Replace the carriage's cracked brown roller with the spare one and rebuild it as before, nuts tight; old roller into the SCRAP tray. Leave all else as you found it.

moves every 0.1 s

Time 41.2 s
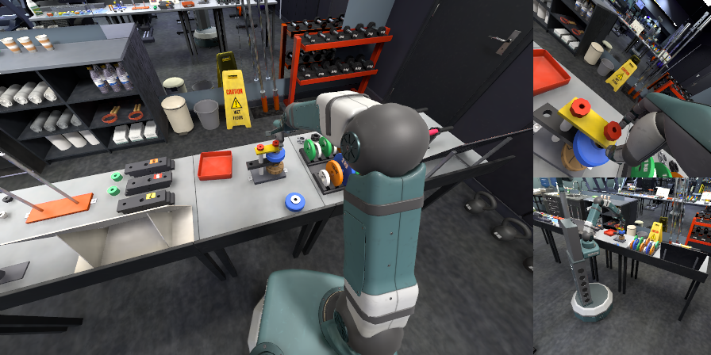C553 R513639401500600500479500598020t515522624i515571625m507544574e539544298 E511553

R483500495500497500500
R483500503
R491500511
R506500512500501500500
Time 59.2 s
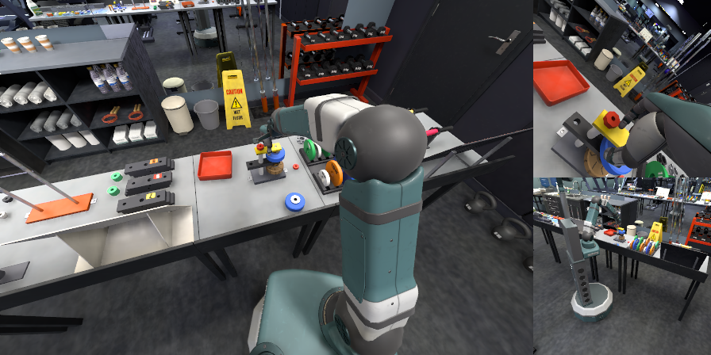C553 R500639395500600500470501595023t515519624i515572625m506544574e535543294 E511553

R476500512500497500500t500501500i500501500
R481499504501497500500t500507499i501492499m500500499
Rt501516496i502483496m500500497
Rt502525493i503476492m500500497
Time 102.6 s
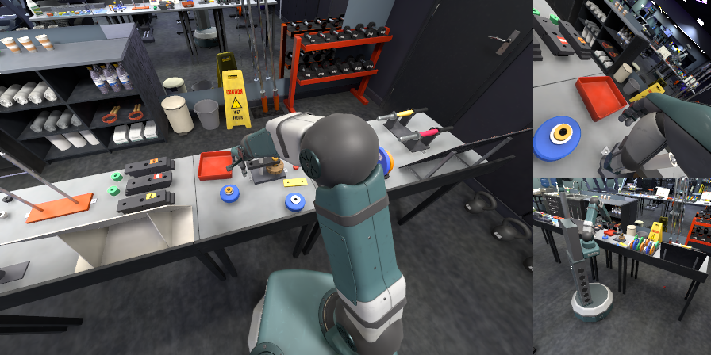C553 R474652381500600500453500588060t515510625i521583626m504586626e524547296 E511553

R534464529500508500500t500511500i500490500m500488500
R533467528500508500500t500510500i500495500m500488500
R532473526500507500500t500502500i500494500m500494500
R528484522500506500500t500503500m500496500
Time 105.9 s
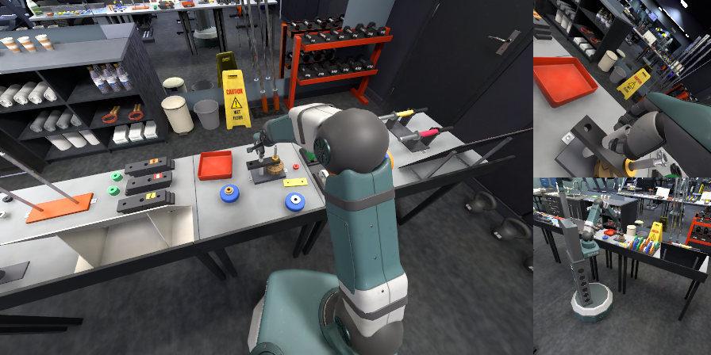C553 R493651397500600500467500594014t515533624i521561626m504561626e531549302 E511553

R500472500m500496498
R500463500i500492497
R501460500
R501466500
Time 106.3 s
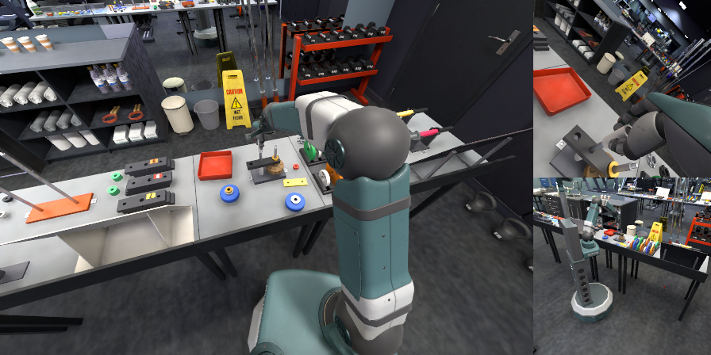C553 R493635397500600500467500594013t515533624i522561625m504561625e533545297 E511553

R500477500t501512497
R500488500t501512496
R500496500t501513496
Rm500496499
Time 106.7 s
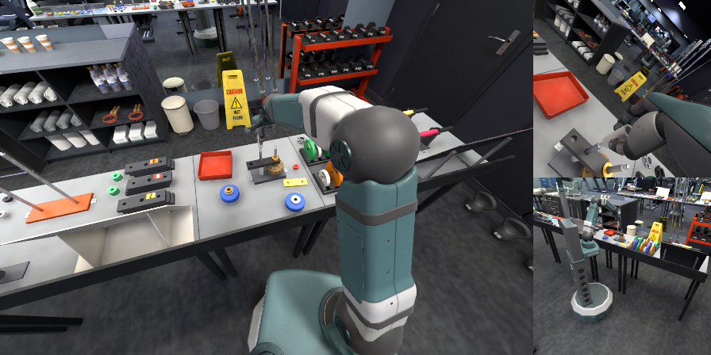C553 R493631397500600500467500594013t515533624i522561625m504561625e533543295 E511553

hold
hold
hold
R493497496500499500500
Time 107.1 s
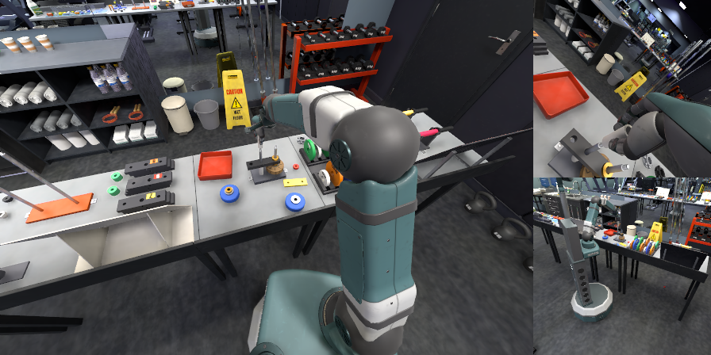C553 R493631397500600500467500594013t515533624i522561625m504561625e533543295 E511553

R485494491500497500500
R473497484500494500500
R464504479500492500500
R464519480500492500500
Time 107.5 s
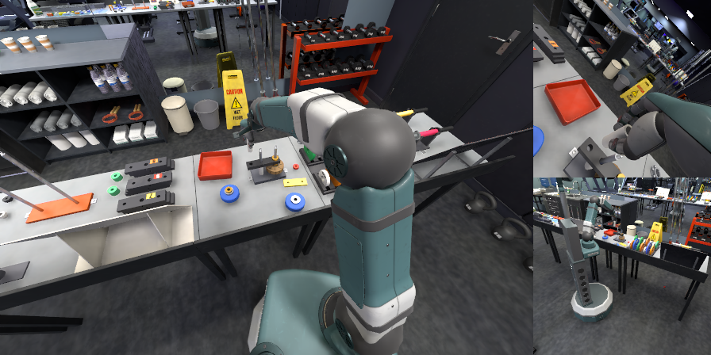C553 R481631390500600500458500591013t515533624i522561625m504561625e531543292 E511553

R470533483500494500500
R480545489500496500500
R487551493
R490553494500498501500
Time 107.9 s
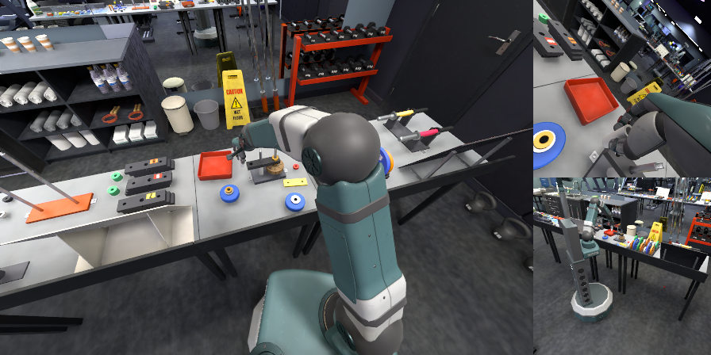C553 R473651386500600500453500588013t515533624i522561625m504561625e525547297 E511553

R491552494
R491551494500498500500
R492549495500498500500
R495540497
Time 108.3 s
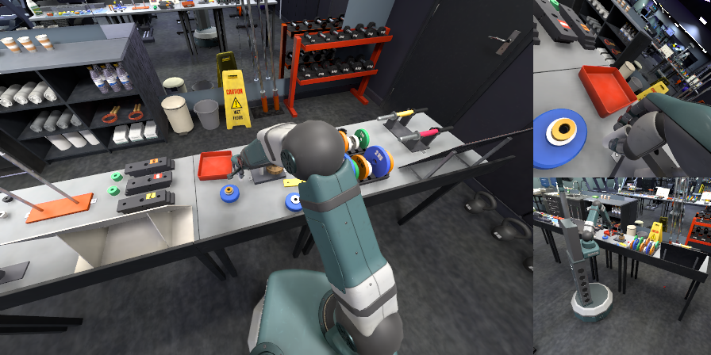C553 R470672383500600500451500587013t515533624i522561625m504561625e519556305 E511553

R498529498
R499520499
R500513500t501509497i499494498
R500506500t500503499i500498499m500499499
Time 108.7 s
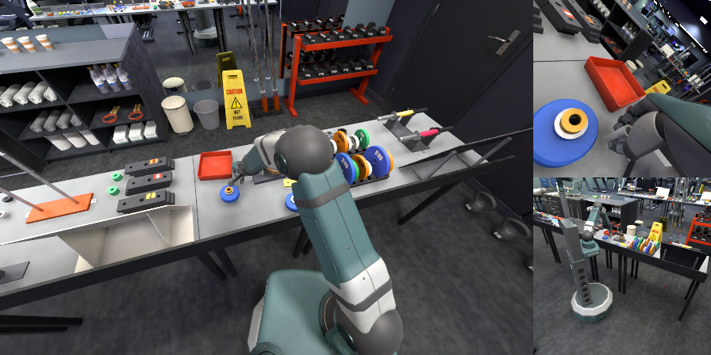C553 R470680383500600500451500587013t515533624i521561625m504561625e516561309 E511553

Rt500499500i500501500m500501500
Rt500497500i500503500m500504500
Rt500495500i500505500m500505500
Rt500490500i500511500m500510500
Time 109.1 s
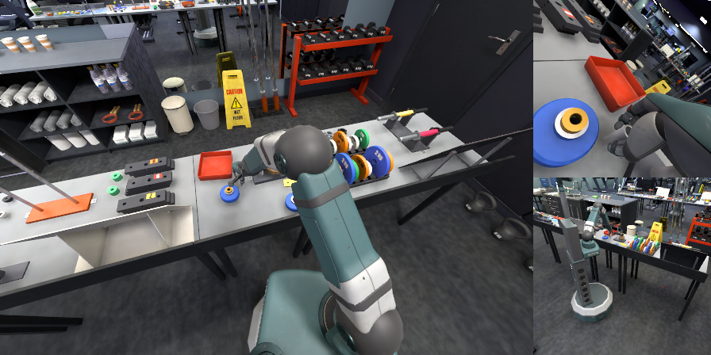C553 R470680383500600500451500587022t515528624i522566625m504566625e516562309 E511553

Rt500492500i500508500m500507500
hold
hold
hold
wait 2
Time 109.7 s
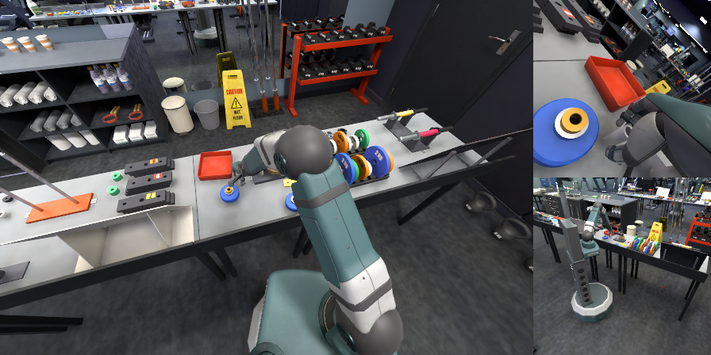C553 R470680383500600500451500587035t515522624i522572625m504572625e516562309 E511553

R500492500t500496500i500504500m500504500
R500482500
R502469501
R504459502
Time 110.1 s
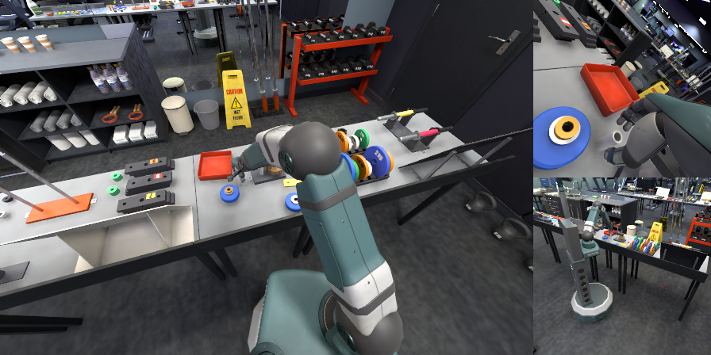C553 R470671384500600500451500587043t515518624i522576625m504576625e518558306 E511553

R510454504500502500500
R515452506500503500500
R517452508500504500500
R518453509500504500500
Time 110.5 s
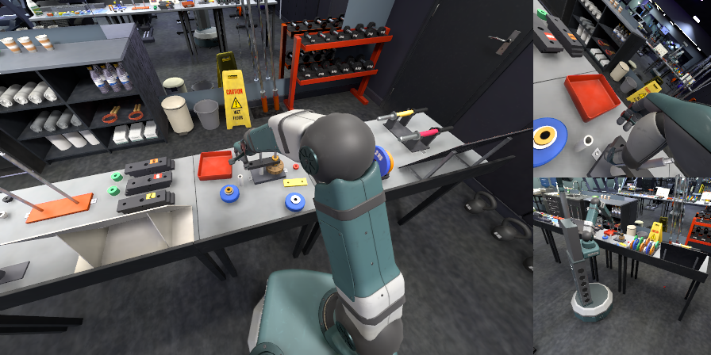C553 R476650386500600500455499589043t515518624i522576625m504576625e524548298 E511553

R524457511500505500500
R530463514499506499500
R538476518499507499500
R543490520500509500500
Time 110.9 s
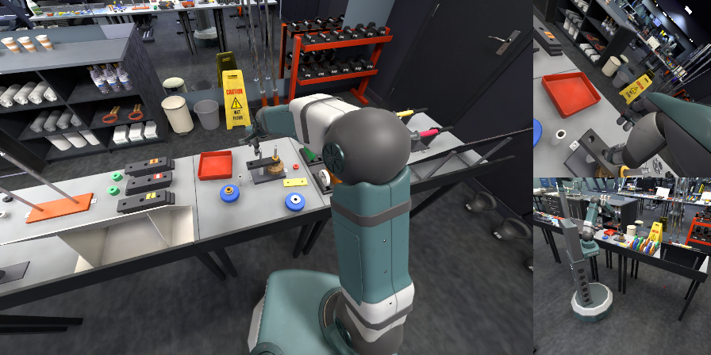C553 R489637393500600500464500593043t515518624i522576625m504576625e531544294 E511553

R547500522500509500500
R547506521500509500500
R539515517500507500500
R529524513501506500500
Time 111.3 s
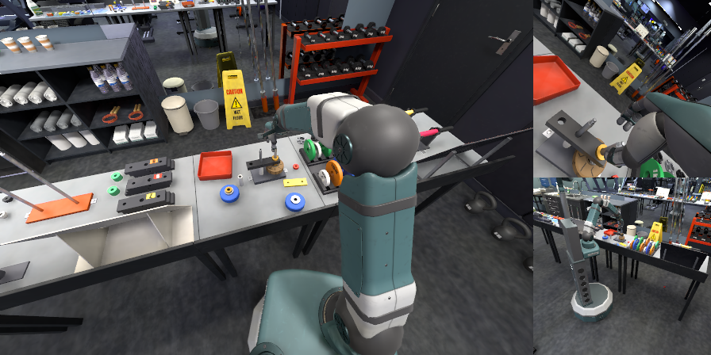C553 R506641400500600500475500597043t515518624i522576625m504576625e536545298 E511553

R517535508
R507541503
R502537500
R501526500500500500500
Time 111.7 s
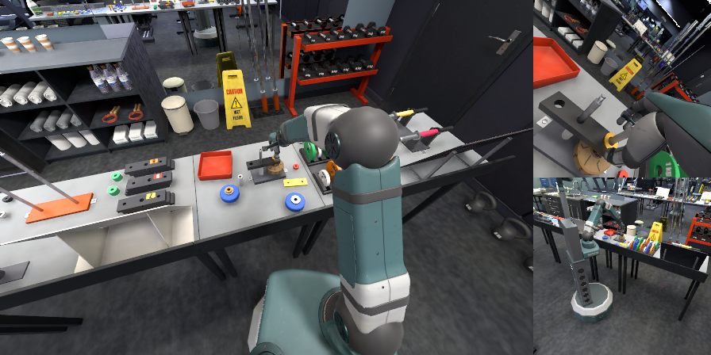C553 R509657402500600500477500597043t515518624i522576625m504576625e536550305 E511553

R501518500
R500512500
R500506500
hold
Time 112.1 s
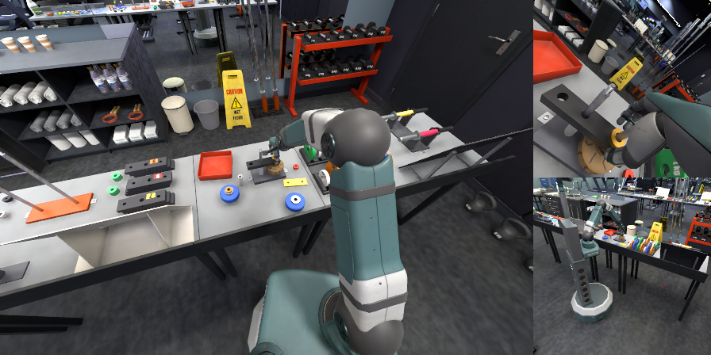C553 R509661402500600500477500597043t515518624i522576625m504576625e535553308 E511553

hold
Rt500506500i499495500m500495500
hold
Rt500505500i500496500m500495500
Rt500504500i500496500m500495500
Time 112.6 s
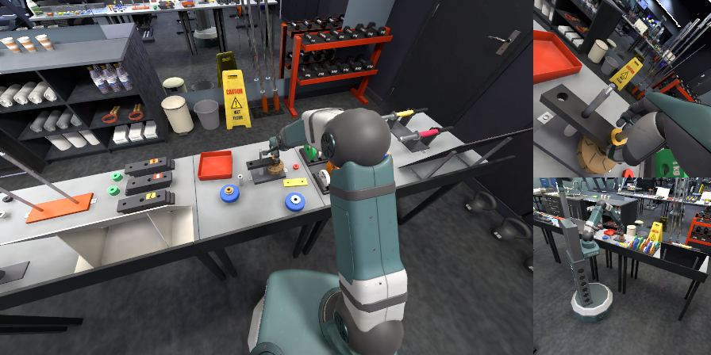C553 R509661402500600500477500597033t515523624i521571625m504571625e535553308 E511553

Rt500504500i500496500m500495500
Rt500504500i500496500m500495500
Rt500504500i500496500m500498500
Rt500499500i500495500m501500500
